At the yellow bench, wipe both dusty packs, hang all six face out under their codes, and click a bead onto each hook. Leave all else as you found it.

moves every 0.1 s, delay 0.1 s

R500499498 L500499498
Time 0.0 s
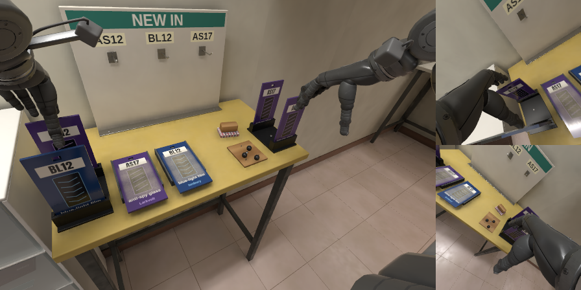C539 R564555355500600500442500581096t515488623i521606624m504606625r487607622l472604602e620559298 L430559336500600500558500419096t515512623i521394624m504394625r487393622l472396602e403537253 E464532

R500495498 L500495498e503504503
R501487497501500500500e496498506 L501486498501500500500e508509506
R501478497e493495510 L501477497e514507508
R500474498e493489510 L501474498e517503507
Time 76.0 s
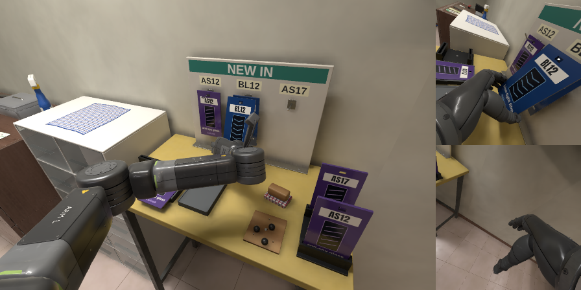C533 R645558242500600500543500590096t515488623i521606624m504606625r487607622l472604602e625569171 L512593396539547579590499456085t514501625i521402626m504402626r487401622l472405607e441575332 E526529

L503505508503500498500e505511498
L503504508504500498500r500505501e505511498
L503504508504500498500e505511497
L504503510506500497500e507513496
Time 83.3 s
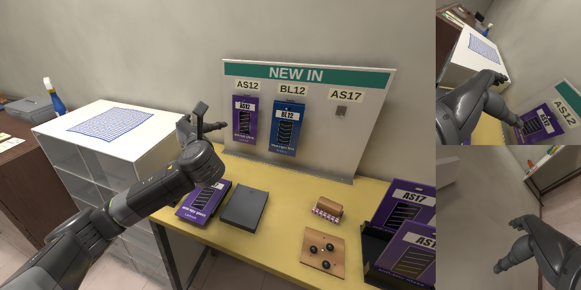C533 R662586249543516589590500457096t515488623i521606624m504606625r487607622l472604602e575625170 L489567388543518588590499456096t515512623i521395624m504394626r487393622l472395602e425597319 E526529

B500572499
B500573499
B500572499
B500571499
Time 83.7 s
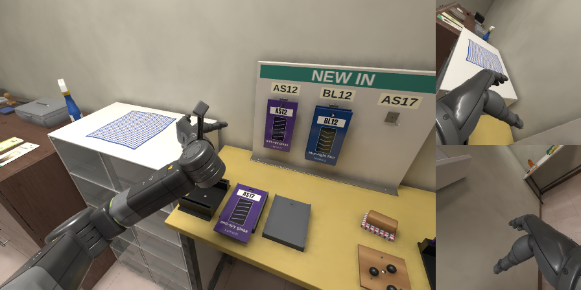C533 R662586248543516589590500457096t515488623i521606624m504606625r487607622l472604602e576625169 L489567388543518588590499456096t515512623i521395624m504394626r487393622l472395602e426597318 E526529

B500568499
B501564499
B501560500
B500555500
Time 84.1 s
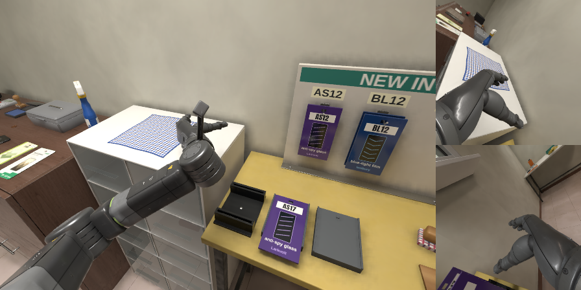C533 R662585248543516589590500457096t515488623i521606624m504606625r487607622l472604602e574625171 L489567388543518588590499456096t515512623i521395624m504394626r487393622l472395602e424597320 E526529

B500549500
B500542499
B500534499
B500526500
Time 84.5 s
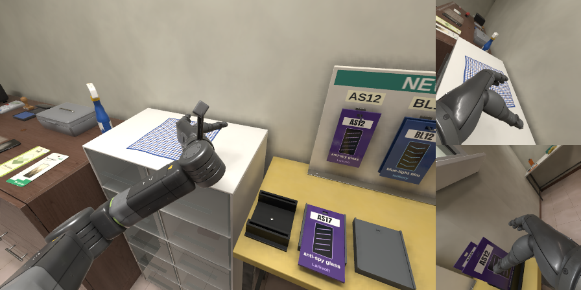C533 R662585248543516589590500457096t515488623i521606624m504606625r487607622l472604602e577625169 L489567388543518588590498456096t515512623i521395624m504394626r487393622l472395602e426597318 E526529

B500518500
B500509500
hold
hold
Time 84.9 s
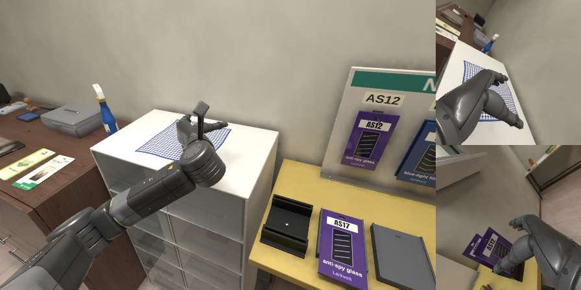C534 R662586248543516589590500457096t515488623i521606624m504606625r487607622l472604602e576625169 L489567388543518588590499456096t515512623i521395624m504394626r487393622l472395602e426597318 E526529

hold
hold
hold
E497500
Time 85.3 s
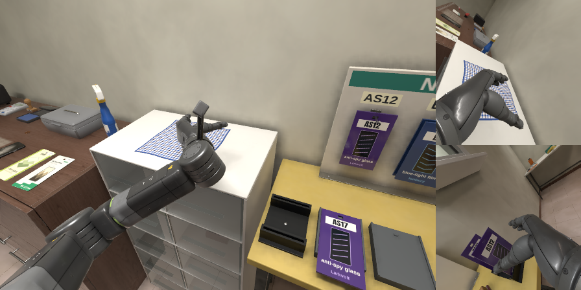C533 R662586248543516589590500457096t515488623i521606624m504606625r487607622l472604602e576625170 L489567388543518588590499456096t515512623i521395624m504394626r487393622l472395602e425597319 E526529

E480500
E451500
E415500
E386500
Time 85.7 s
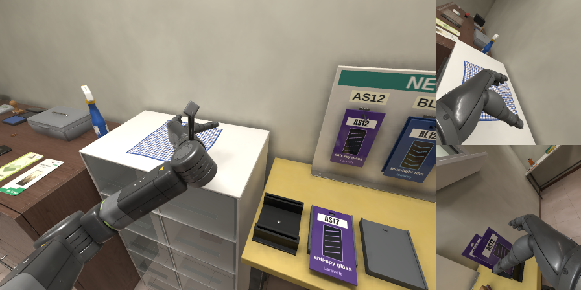C534 R660586259537516592593500463096t515488623i521606624m504606625r487607622l472604602e580625175 L478567387537518591593499462096t515512623i521395624m504394626r487393622l472395602e420597313 E522529

E369500
E369500
E385500
E415500
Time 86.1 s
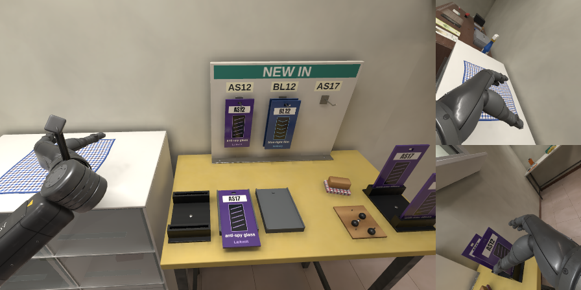C534 R626586332488516598599500512096t515488623i521606624m504606625r487607622l472604602e596625219 L405567357489518598599499511096t515512623i521395624m504394626r487393622l472395602e389597264 E493529

hold
hold
hold
hold
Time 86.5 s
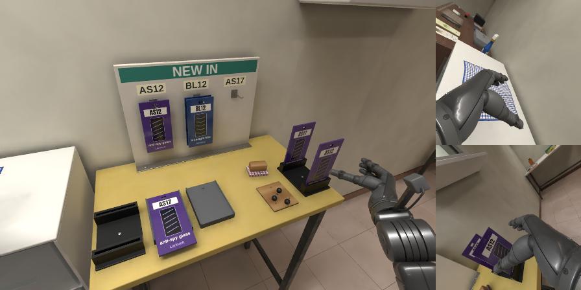C534 R592586363461516591592500540096t515488623i521606624m504606625r487607622l472604602e595625246 L373567324462518591592499539096t515512623i521395624m504394626r487393622l472395602e384597231 E476529

hold
hold
hold
R492500513
R484501527
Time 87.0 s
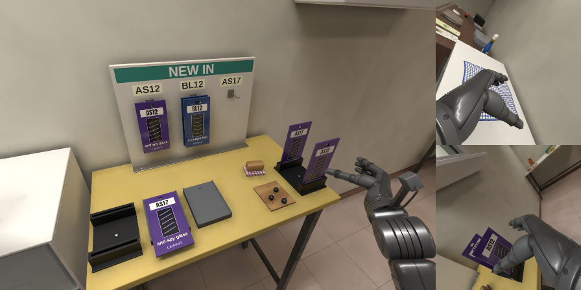C533 R591586364460516590592500540096t515488623i521606624m504606625r487607622l472604602e595625247 L372567323461518590592499540096t515512623i521395624m504394626r487393622l472395602e384597230 E476529

R482501532
R485501529e493502530
R490500522
R493499515
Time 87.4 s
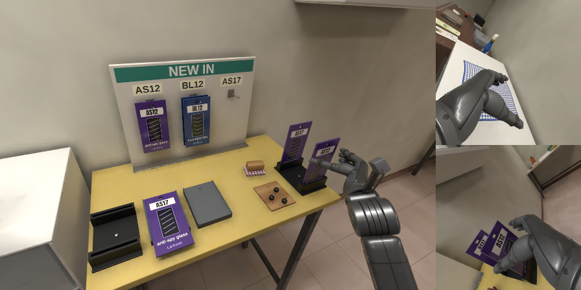C534 R584586376460516590591500540096t515488623i521606624m504606625r487607622l472604602e591627259 L372567323461518590592499540096t515512623i521395624m504394626r487393622l472395602e384597229 E476529

R496498507
R498499502
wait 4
R501499499
hold
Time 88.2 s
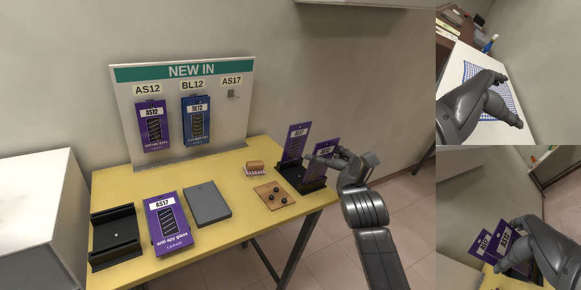C534 R583586379460516590591500540096t515488623i521606624m504606625r487607622l472604602e589627264 L372567323461518590592499540096t515512623i521395624m504394626r487393622l472395602e384597230 E476529

hold
hold
Rt500505501i500495501m500495500r500495500l500497502
hold
Ri500495501m500495500r500495500l500497502
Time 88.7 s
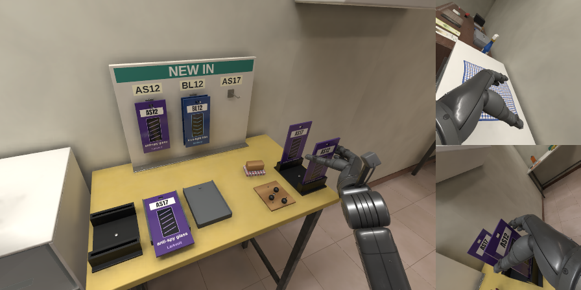C534 R583586379460516590591500540096t515489623i521604625m504605625r488605622l472604603e590627264 L372567323461518590592499540096t515512623i521395624m504394626r487393622l472395602e384597230 E476529

Rt500506500i500494500m500495500r500495500l500496502
Rt500506500m500495500r500495500
Rt500503500i500501500m500495500r500495500l500497501
Rt500500501m500495500r500495500
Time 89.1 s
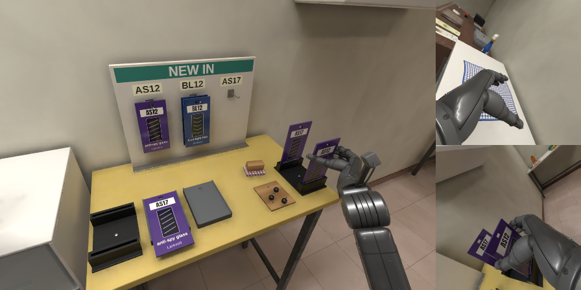C534 R583586379460516590591500540088t515495624i521597625m504598625r488598622l472598605e590627264 L372567323461518590592499540096t515512623i521395624m504394626r487393622l472395602e384597230 E476529

Rt500510501i500494501m500498500r500499500l500495502
Rt500520502i500489501m500498500r500499500
Rt500527501i500487501m500496500r500498500
Rt500524501m500494500r500496501
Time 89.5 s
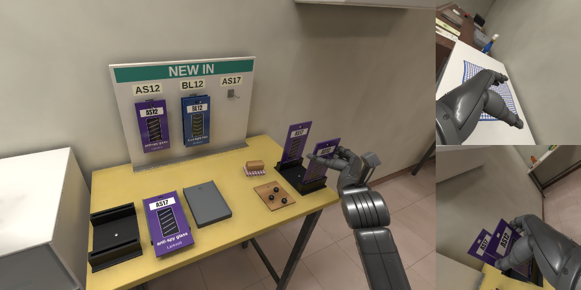C534 R583586379460516590591500540085t515497624i521597625m504598625r487597621l472593607e590627264 L372567323461518590592499540096t515512623i521395624m504394626r487393622l472395602e384597230 E476529

hold
hold
Rr500497500
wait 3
Rr501496501
R500494499
R499484499
R496473499
R490465500499500500500e509488526
